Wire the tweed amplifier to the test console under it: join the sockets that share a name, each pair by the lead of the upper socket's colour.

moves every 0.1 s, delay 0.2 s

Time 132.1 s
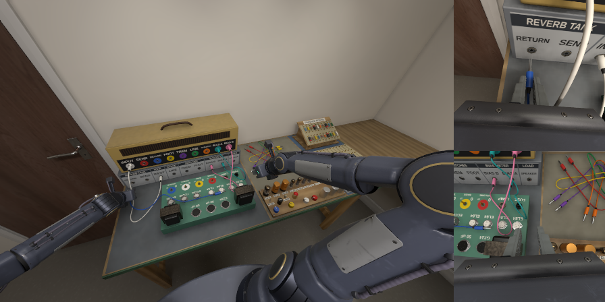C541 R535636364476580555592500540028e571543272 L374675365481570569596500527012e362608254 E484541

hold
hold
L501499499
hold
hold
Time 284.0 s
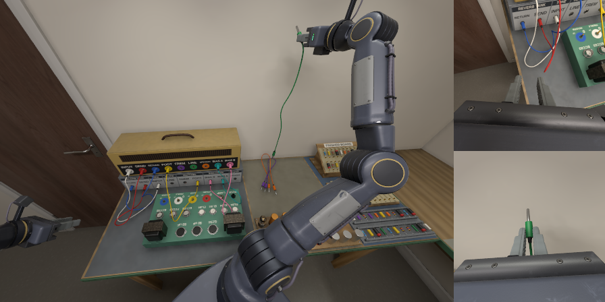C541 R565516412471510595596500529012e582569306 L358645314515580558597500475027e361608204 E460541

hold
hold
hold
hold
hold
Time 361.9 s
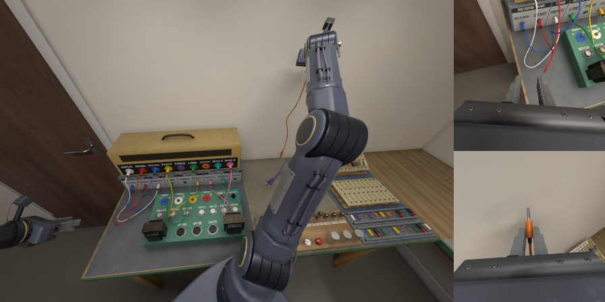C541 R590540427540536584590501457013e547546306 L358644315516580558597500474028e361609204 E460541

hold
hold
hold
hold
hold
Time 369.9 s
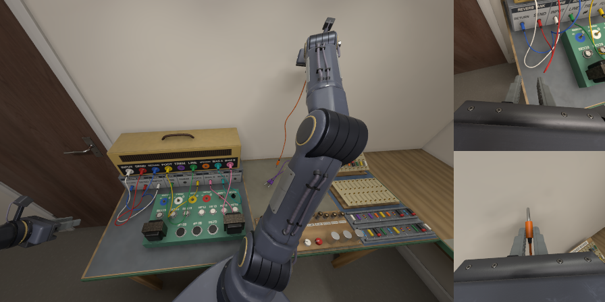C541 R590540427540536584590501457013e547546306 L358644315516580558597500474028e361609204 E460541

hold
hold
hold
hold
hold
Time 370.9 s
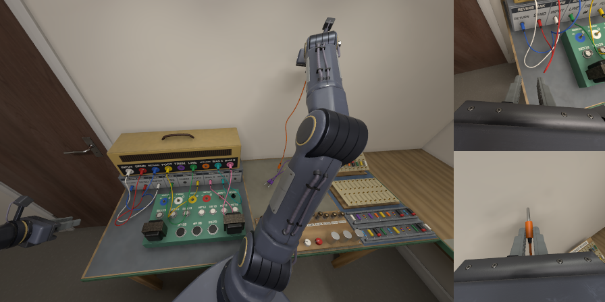C541 R590540427540536584590501457013e547546306 L358644315516580558597500474028e361609204 E460541

hold
hold
hold
hold
hold
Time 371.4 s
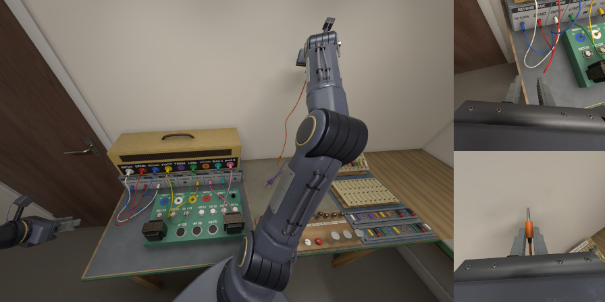C541 R590540427540536584590501457013e547546306 L358644315516580558597500474028e361609204 E460541

hold
hold
hold
hold
hold
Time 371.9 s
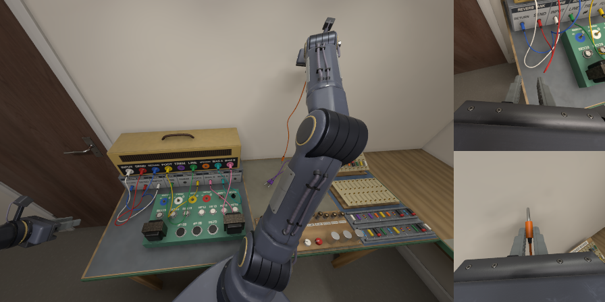C541 R590540427540536584590501457013e547546306 L358644315516580558597500474028e361609204 E460541

hold
hold
hold
hold
hold
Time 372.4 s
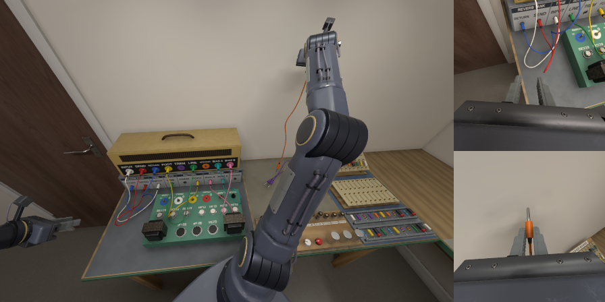C541 R590540427540536584590501457013e547546306 L358644315516580558597500474028e361609204 E460541

hold
hold
hold
hold
hold
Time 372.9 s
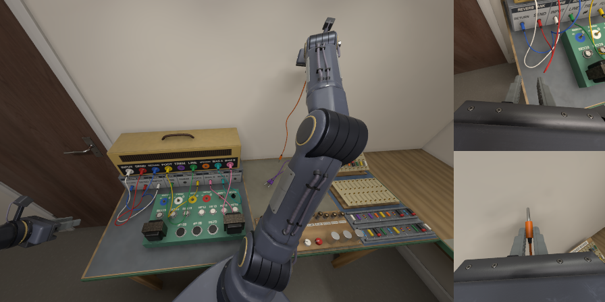C541 R590540427540536584590501457013e547546306 L358644315516580558597500474028e361609204 E460541

hold
hold
hold
hold
hold
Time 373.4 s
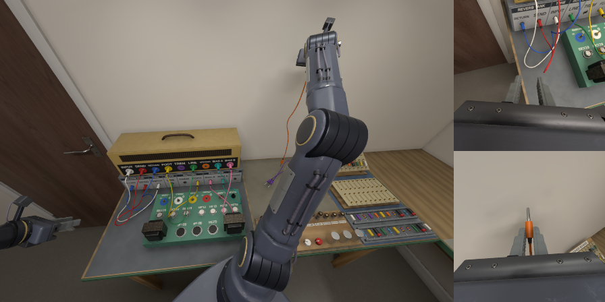C541 R590540427540536584590501457013e547546306 L358644315516580558597500474028e361609204 E460541

hold
hold
hold
hold
hold
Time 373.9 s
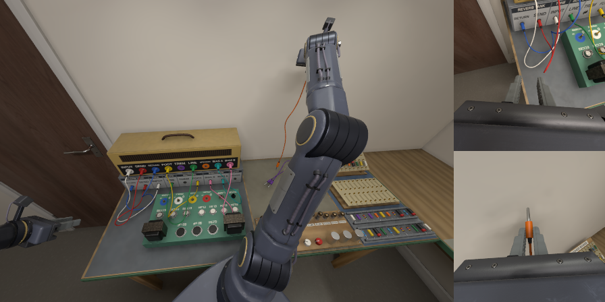C541 R590540427540536584590501457013e547546306 L358644315516580558597500474028e361609204 E460541

hold
hold
hold
hold
hold
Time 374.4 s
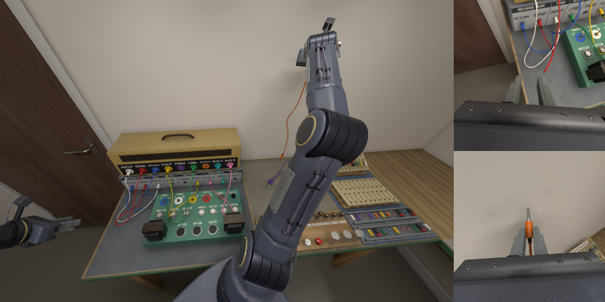C541 R590540427540536584590501457013e547546306 L358644315516580558597500474028e361609204 E460541

hold
hold
hold
hold
hold
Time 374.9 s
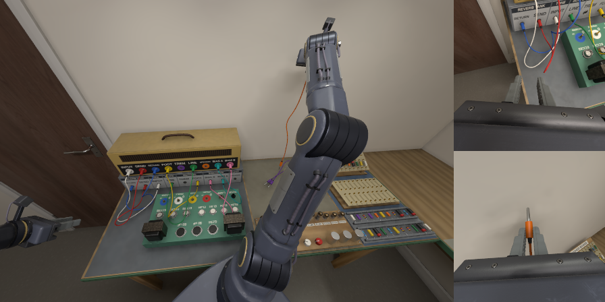C541 R590540427540536584590501457013e547546306 L358644315516580558597500474028e361609204 E460541

hold
hold
hold
hold
hold
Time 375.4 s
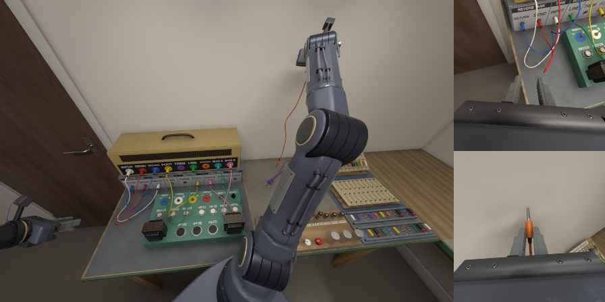C541 R590540427540536584590501457013e547546306 L358644315516580558597500474028e361609204 E460541

hold
hold
hold
hold
hold
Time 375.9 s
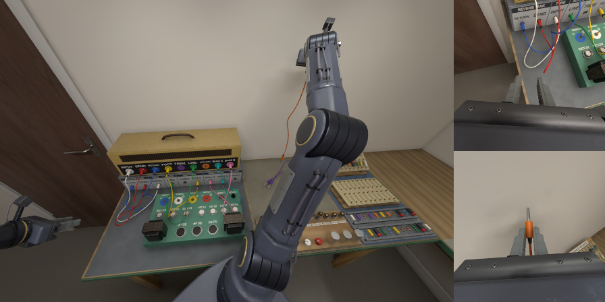C541 R590540427540536584590501457013e547546306 L358644315516580558597500474028e361609204 E460541

hold
hold
hold
hold
hold
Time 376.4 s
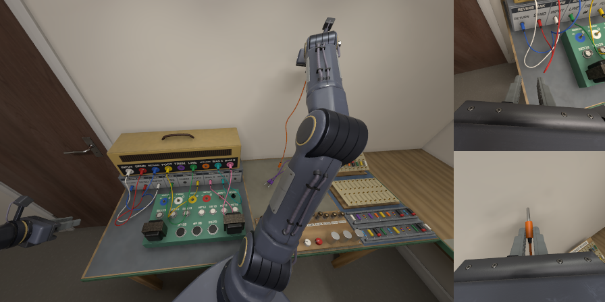C541 R590540427540536584590501457013e547546306 L358644315516580558597500474028e361609204 E460541

hold
hold
hold
hold
hold
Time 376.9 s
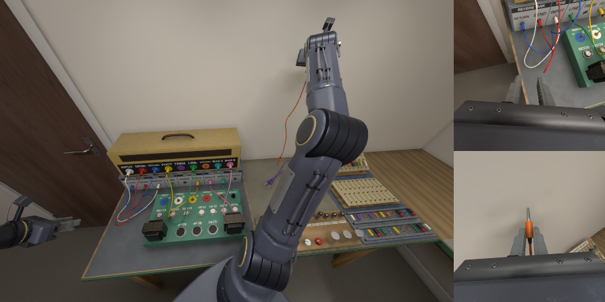C541 R590540427540536584590501457013e547546306 L358644315516580558597500474028e361609204 E460541

hold
hold
hold
hold
hold
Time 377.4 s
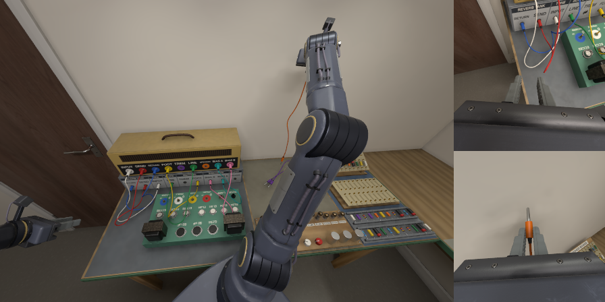C541 R590540427540536584590501457013e547546306 L358644315516580558597500474028e361609204 E460541

hold
hold
hold
hold
hold
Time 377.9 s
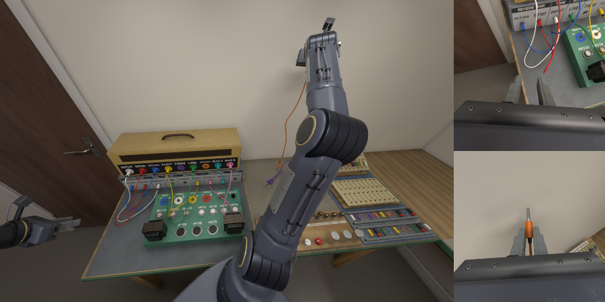C541 R590540427540536584590501457013e547546306 L358644315516580558597500474028e361609204 E460541

hold
hold
hold
hold
hold
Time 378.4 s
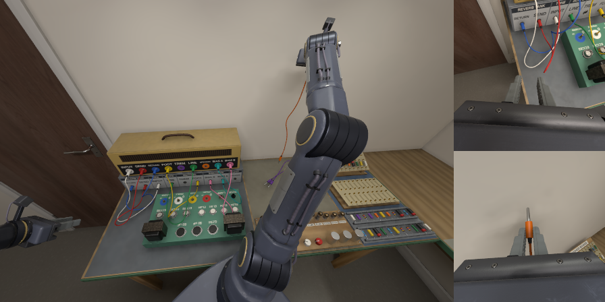C541 R590540427540536584590501457013e547546306 L358644315516580558597500474028e361609204 E460541

hold
hold
hold
hold
hold
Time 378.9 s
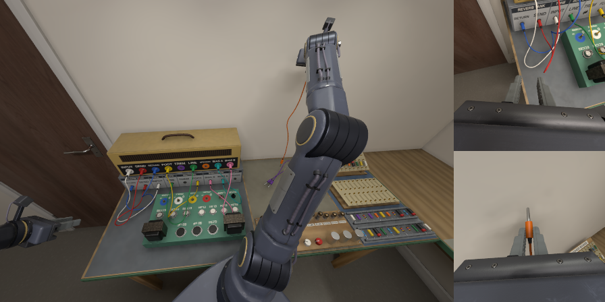C541 R590540427540536584590501457013e547546306 L358644315516580558597500474028e361609204 E460541

hold
hold
hold
hold
hold
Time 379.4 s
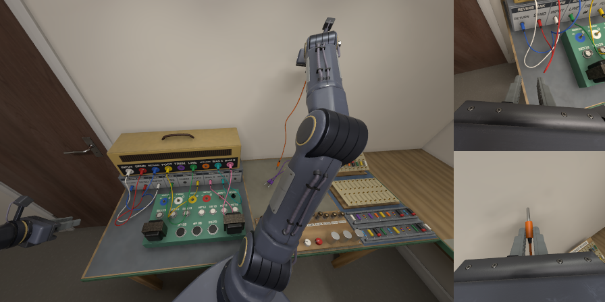C541 R590540427540536584590501457013e547546306 L358644315516580558597500474028e361609204 E460541

hold
hold
hold
hold
hold
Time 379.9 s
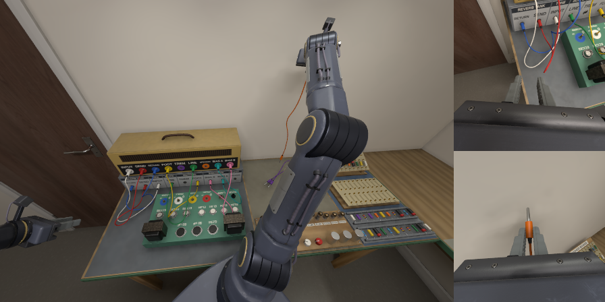C541 R590540427540536584590501457013e547546306 L358644315516580558597500474028e361609204 E460541

hold
hold
hold
hold
hold
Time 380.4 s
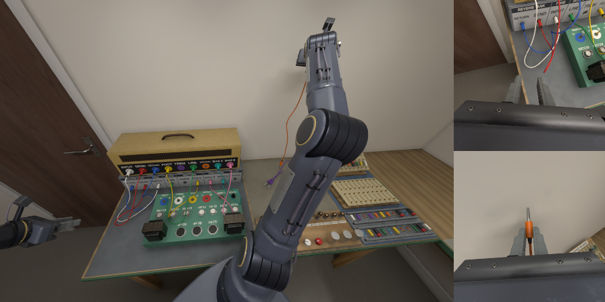C541 R590540427540536584590501457013e547546306 L358644315516580558597500474028e361609204 E460541

hold
hold
hold
hold
hold
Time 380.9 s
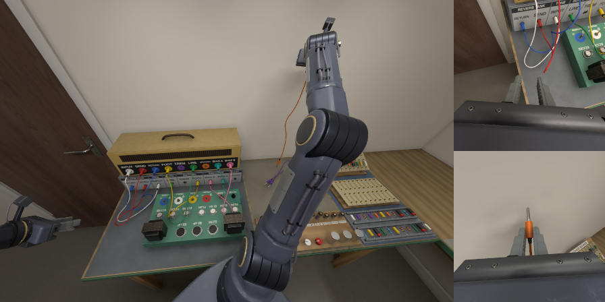C541 R590540427540536584590501457013e547546306 L358644315516580558597500474028e361609204 E460541

hold
hold
hold
hold
hold
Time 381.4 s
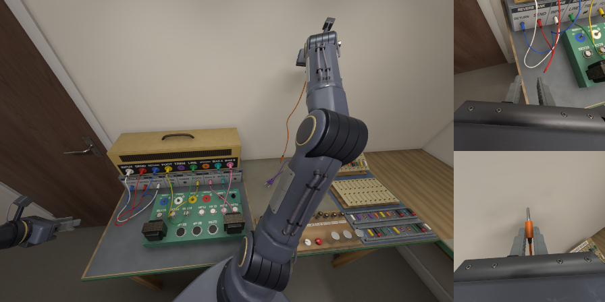C541 R590540427540536584590501457013e547546306 L358644315516580558597500474028e361609204 E460541

hold
hold
hold
hold
hold
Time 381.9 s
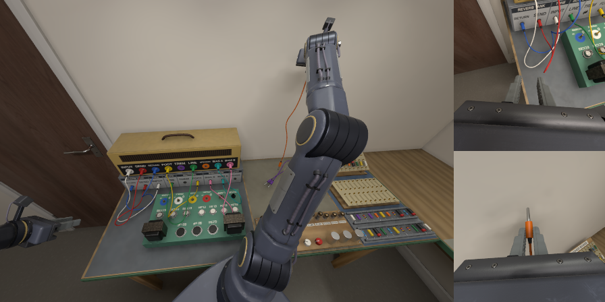C541 R590540427540536584590501457013e547546306 L358644315516580558597500474028e361609204 E460541

hold
hold
hold
hold
hold
